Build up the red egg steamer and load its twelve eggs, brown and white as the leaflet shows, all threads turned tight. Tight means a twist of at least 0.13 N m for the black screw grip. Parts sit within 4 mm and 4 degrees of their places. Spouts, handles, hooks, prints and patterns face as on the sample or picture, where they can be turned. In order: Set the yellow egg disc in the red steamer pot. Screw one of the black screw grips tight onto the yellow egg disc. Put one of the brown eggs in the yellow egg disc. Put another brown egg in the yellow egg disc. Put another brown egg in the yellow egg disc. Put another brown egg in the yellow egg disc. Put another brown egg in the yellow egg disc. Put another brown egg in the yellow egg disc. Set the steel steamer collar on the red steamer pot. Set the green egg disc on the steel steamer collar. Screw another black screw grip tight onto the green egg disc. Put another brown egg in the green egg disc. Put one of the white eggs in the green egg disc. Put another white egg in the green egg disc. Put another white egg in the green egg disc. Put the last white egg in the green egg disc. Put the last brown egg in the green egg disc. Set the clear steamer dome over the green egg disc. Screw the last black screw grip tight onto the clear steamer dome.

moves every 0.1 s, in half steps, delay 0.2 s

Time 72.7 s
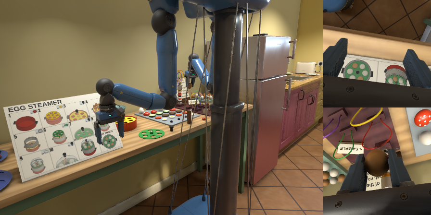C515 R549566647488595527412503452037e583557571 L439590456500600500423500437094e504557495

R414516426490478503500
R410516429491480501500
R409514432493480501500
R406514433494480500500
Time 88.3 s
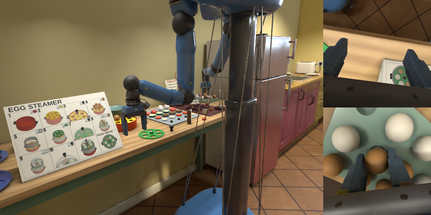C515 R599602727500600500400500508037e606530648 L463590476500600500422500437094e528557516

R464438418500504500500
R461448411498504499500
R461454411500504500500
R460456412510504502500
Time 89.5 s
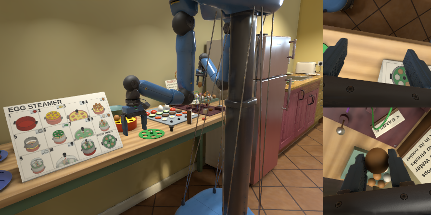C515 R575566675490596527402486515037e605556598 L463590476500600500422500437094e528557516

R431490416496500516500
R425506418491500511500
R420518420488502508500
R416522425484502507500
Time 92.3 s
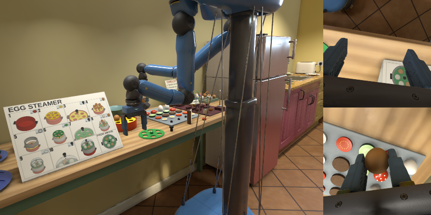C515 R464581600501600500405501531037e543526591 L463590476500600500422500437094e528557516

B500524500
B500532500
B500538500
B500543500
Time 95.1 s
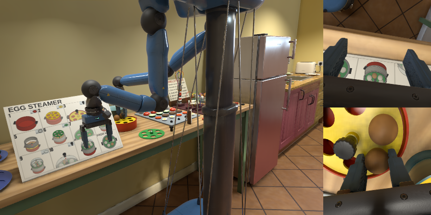C515 R428599571501600500405501532037e506524562 L428590447500600500422500437094e493557487

hold
hold
R497492501
R497482501
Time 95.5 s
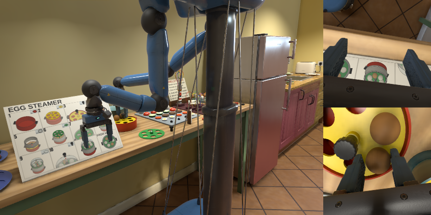C515 R429600571501600500405501532044e506524562 L428590447500600500422500437094e493557487

R500470500
R508462501498498499500
R527456507
R550460514500498500503
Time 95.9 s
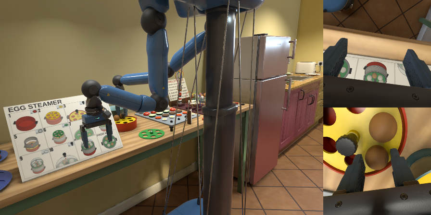C515 R428596571501600500405501532044e507525562 L428590447500600500422500437094e493557487

R580482522499496502500
R600506525
R607520528500496500500
R609524529
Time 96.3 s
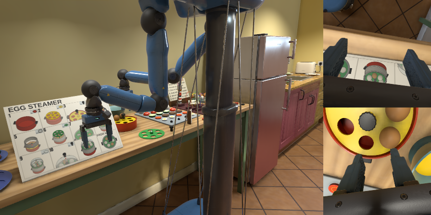C515 R439589574500600500404500529047e518536563 L428590447500600500422500437094e493557487

R605526528501498498500
R598526525501498498500
R576520520500498500500
R549512511500498500500
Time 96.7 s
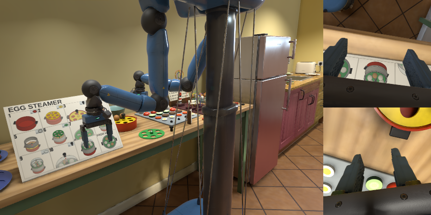C515 R460593579499600500404500528047e540549562 L428590447500600500422500437094e493557487

R524506505
hold
hold
hold
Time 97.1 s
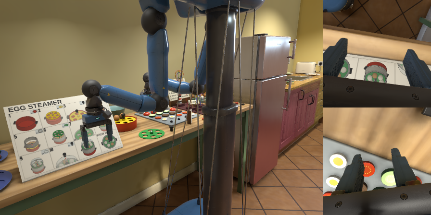C515 R475596583499600500403499526047e550553561 L428590447500600500422500437094e493557487

hold
B500494500
B500485500
B500474500
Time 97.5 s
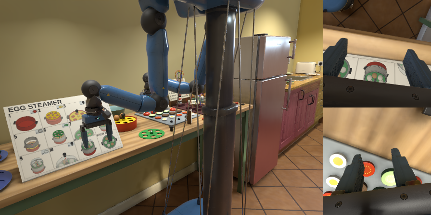C515 R474596583499600500403500526047e550553561 L428590447500600500422500437094e493557487

B500464500
B501455500
B501449500
B500445501
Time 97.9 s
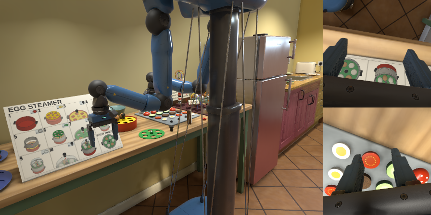C515 R482596589500600500403500526047e558553568 L435591453500600500422500437094e501557493

B500443501
B500444500
B501446500
B501450501
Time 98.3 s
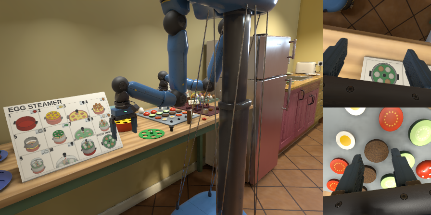C515 R501596605499600500403500526047e577553584 L455590469500600500423500437094e520557509

B500456501
B500463500
B500472500
B500482500
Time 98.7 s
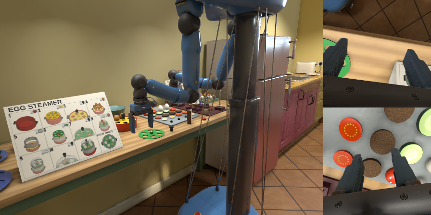C515 R519596620499600500403499526047e594553598 L473590484499600500423499437094e537557523

hold
hold
hold
hold
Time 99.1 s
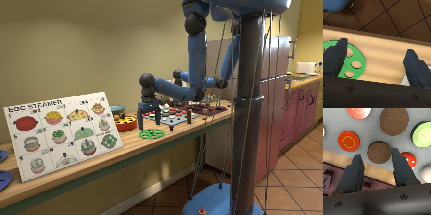C515 R526596625499600500403499526047e601553604 L480590490499600500423499437094e544557529

hold
hold
hold
hold
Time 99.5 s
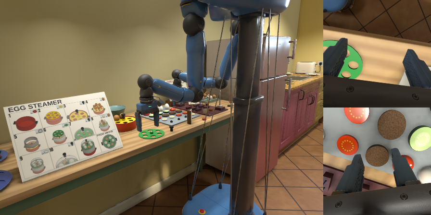C515 R524596624500600500403500526047e601553603 L478591488500600500423500437094e543557528

hold
hold
R500482500
R502460501501498503500
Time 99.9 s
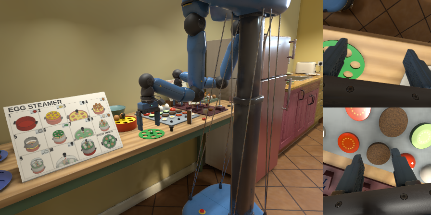C515 R525596625499600500403499526047e601553604 L479590489499600500423499437094e544557529

R508432507503498510500
R520414515506498518500
R544422531509496521500
R565440548511496522500
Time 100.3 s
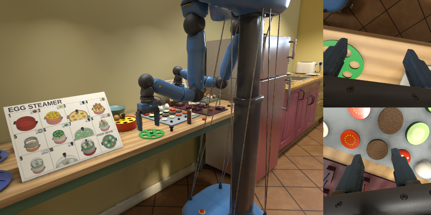C515 R526588625496600501403496525047e601553604 L479590489500600500423500437094e544557529

R579462560511498515500
R585478567510498506500
R585486572510498502500
R584486575511498500500
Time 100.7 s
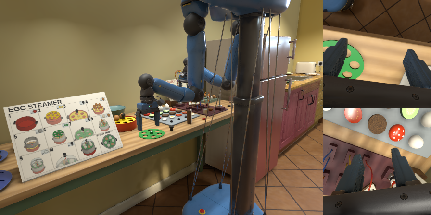C515 R539574635481598508405480522047e613556602 L479590489500600500423500437094e544557529

R580486580512498498500
R575490585512498496500
R569502591507498492500
R561516594503498488500
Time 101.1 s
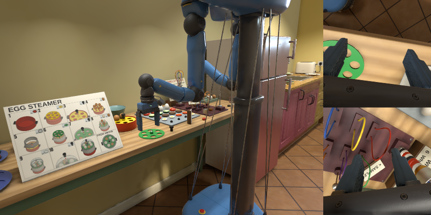C515 R557570652479597515405477518047e621557601 L479590489500600500423500437094e544557529

R553526597500498485500
R549532598495498485500
R547536597489498485500
R547536597486498486500
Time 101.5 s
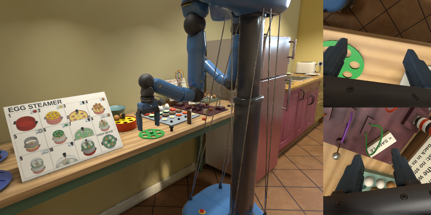C515 R570573672486598517403483516047e619556606 L479590489500600500423500437094e544557529

R545534596484496487500
R540534597481496488500
R535534599489498491500
R530534601495498496500
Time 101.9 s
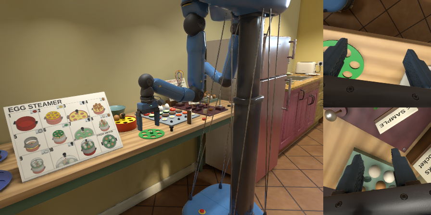C515 R580581693496600506401495515047e614552622 L479590489500600500423500437094e544557529

R524534605499496497500
R520534605
R515534601502498501500
R513534596502496501500
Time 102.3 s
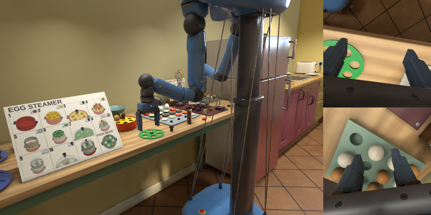C515 R587588715500600499401500513047e612544641 L479590489500600500423500437094e544557529

R510530571
R507526542
R505516519
hold
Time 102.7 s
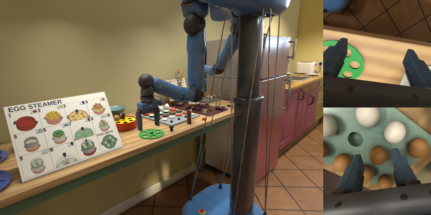C515 R590596735500600499401500511047e610531658 L479590489500600500423500437094e544557529

hold
hold
hold
hold
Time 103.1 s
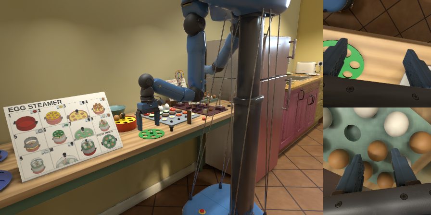C515 R590598737500600500401500511047e610529661 L479590489500600500423500437094e544557529

R499500502
R501500503
R501500503
hold
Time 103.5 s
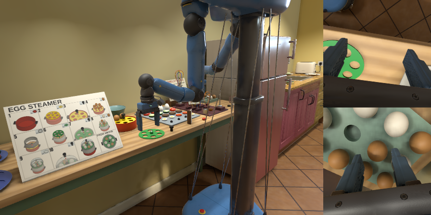C515 R590598737500600500401500511047e610529661 L479590489500600500423500437094e544557529

hold
R499510497
R499522497
R499530497
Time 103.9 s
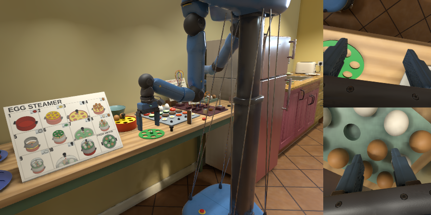C515 R590598738500600500401500511047e610528661 L479590489500600500423500437094e544557529

R500534500500500500494
R500528500
R500518500
R500510500
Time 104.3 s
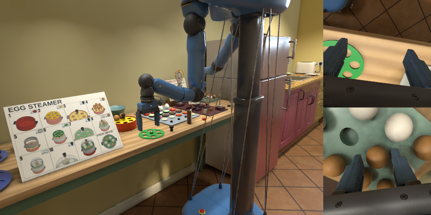C515 R590604737500600500401500511047e609527662 L479590489500600500423500437094e544557529

hold
hold
R501500498500500500492
hold
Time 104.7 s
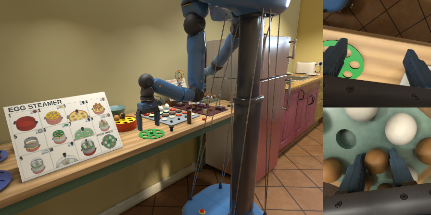C515 R590607738500600500401500511041e609525663 L479590489500600500423500437094e544557529

hold
hold
hold
R500482500
R500462496
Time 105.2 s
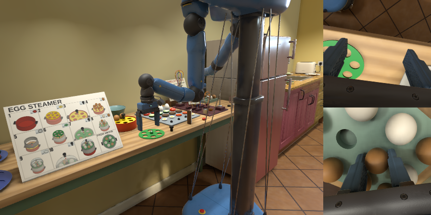C515 R590607737500600500401500511037e609526663 L479590489500600500423500437094e544557529

R496440483500498500500
R494426463500496500500
R491430438500496500500
R487442415498496499500
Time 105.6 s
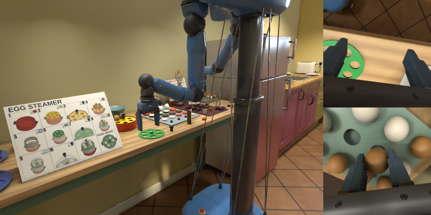C515 R590597735500600500400500510037e610530659 L479590489500600500423500437094e544557529

R486452401
R485458399498496499500
R484460401506496502500
R484460403517498507500
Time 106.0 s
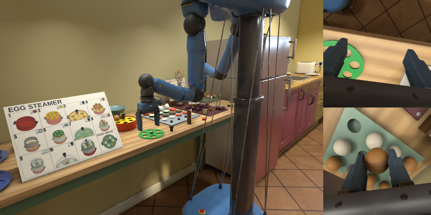C515 R587585716500600500400500507037e611542644 L479590489500600500423500437094e544557529

R482460402521496511500
R479460403521496513500
R474458405518496514500
R466456408518496514500
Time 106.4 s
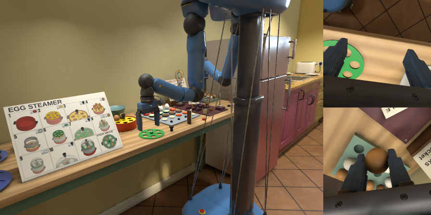C515 R583575694494599513400493504037e615552623 L479590489500600500423500437094e544557529

R459456410514496514500
R455458410510496517500
R448464412506494518500
R439474410500494515500
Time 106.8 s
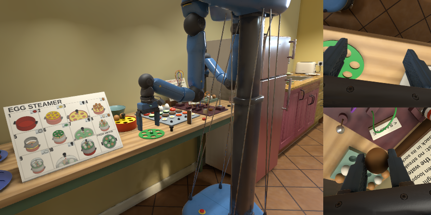C515 R577567676485596524401484500037e620556606 L479590489500600500423500437094e544557529

R429490415494494510500
R420506420488494508500
R414518424485494505500
R413522428485494500500
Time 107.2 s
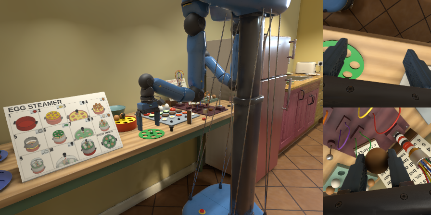C515 R562561654473593524404474495037e624557599 L479590489500600500423500437094e544557529

R413522428486494498500
R413522428484494496500
R411522431487494495500
R410522435488494493500
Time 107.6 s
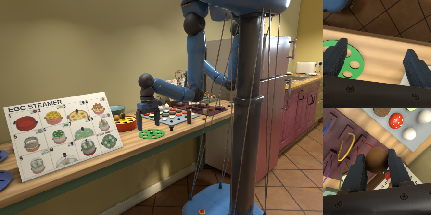C515 R543566638473596512404474494037e618557601 L479590489500600500423500437094e544557529

R407522442489496489500
R404520450490496487500
R400518459492496484500
R397518466491496479500
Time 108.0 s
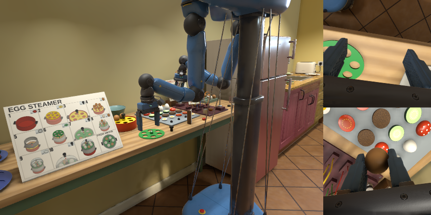C515 R526571625479598504402480493037e604554603 L479590489500600500423499437094e544557529

R398518469494496478500
R398518469496496479500
R399516467497498486500
R401514468498498495500
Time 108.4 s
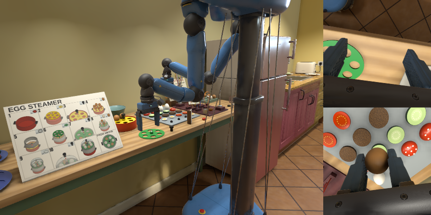C515 R501576616497600498401497490037e581544605 L479590489500600500423500437094e544557529

R420512474
R447508482499498502500
R473504493
hold
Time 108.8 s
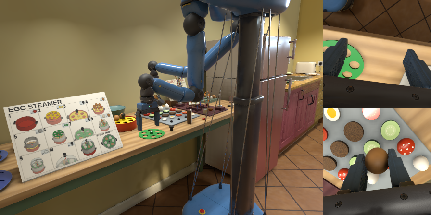C515 R483579610503600496401503489037e561529604 L479590489500600500423500437094e544557529

R498498499
hold
hold
hold
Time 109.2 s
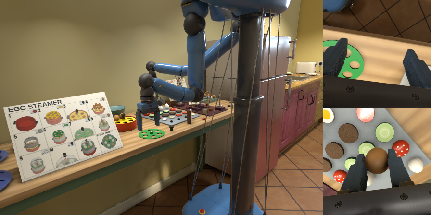C515 R480579610502600496401502488037e558526604 L479590489500600500423500437094e544557529

hold
R500498500
hold
hold
hold
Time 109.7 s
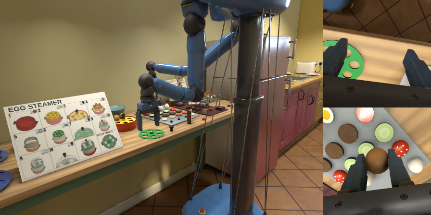C515 R480579610502600496401502488037e558526604 L479590489500600500423500437094e544557529

B500502500
B499507500
B498514500
B497520500
B497525501
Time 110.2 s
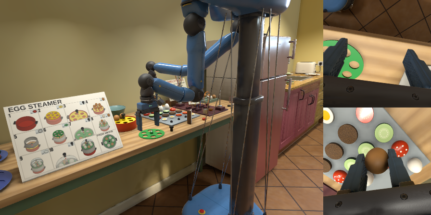C515 R480579609502600496401502488037e557526603 L479590489499600500423499437094e543557528

R496500494 B496530501
B495535501
B494538501
B494541501
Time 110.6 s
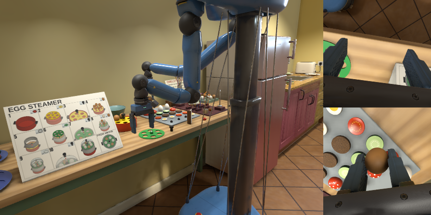C515 R472579601502600496401502488037e550526595 L471590480499600500423499437094e536557520

B494543501
B494545501
B494547501
B494547501
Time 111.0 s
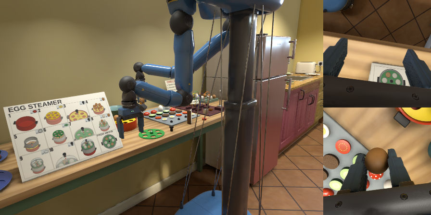C515 R459579586502600496401502488037e537526581 L459590466500600500423499436094e523557506

B494546501
B494544501
B494541501
B495538500
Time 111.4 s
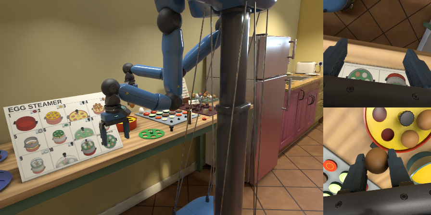C515 R444579570502600496401502487037e523526565 L444590450500600500423500436094e509557490

B496535500
B496531501
B496526501
B497520500
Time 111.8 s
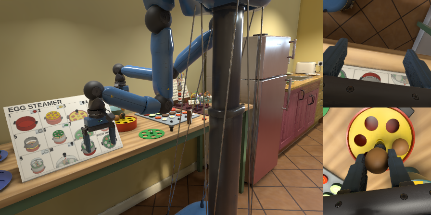C515 R433579557502600496401502487037e511526552 L432590436500600500423500436094e497557477

B498515500
R503498503499500502500 B499509501
R503498503
hold
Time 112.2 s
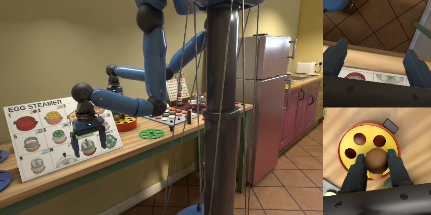C515 R426579549503600496401502487037e504526545 L426591429500600500423500436094e490557470

hold
hold
hold
R499500497
